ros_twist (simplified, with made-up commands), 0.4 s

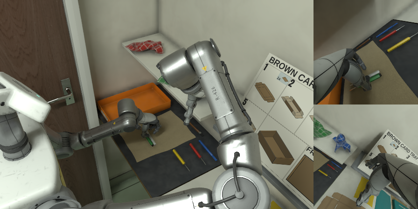R 566 -92 499, 0 0 -100, 100 0 0, 104, tips 9 -10 133, 25 112 135, 7 113 135, -11 113 131. L 601 300 48, 0 0 -100, -100 -3 0, 10, tips 17 -32 122, 18 -70 123, 7 -47 80, -11 -43 71. Base. Camera 96 -624 1108, 39 67 -64, 86 -51 -1

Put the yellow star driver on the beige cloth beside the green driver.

right_twist: {linear: {x: 0.001, y: -0.001, z: 0.000}, angular: {x: 0.00, y: 0.00, z: 0.00}}
right_gripper: {position: 0.104}
right_thumb: {thumb_x: 0.000, thumb_y: 0.000, thumb_z: 0.000}
right_index: {index_x: 0.000, index_y: 0.000, index_z: 0.000}
right_middle: {middle_x: 0.000, middle_y: 0.000, middle_z: 0.000}
right_ring: {ring_x: 0.000, ring_y: 0.000, ring_z: 0.000}
left_twist: {linear: {x: 0.073, y: -0.187, z: 0.017}, angular: {x: 0.00, y: 0.00, z: -0.05}}
left_gripper: {position: 0.010}
left_thumb: {thumb_x: 0.000, thumb_y: 0.000, thumb_z: 0.000}
left_index: {index_x: 0.000, index_y: 0.000, index_z: 0.000}
left_middle: {middle_x: 0.000, middle_y: 0.000, middle_z: 0.000}
left_ring: {ring_x: 0.000, ring_y: 0.000, ring_z: 0.000}
cmd_vel: {linear: {x: 0.000, y: 0.000}, angular: {z: 0.000}}
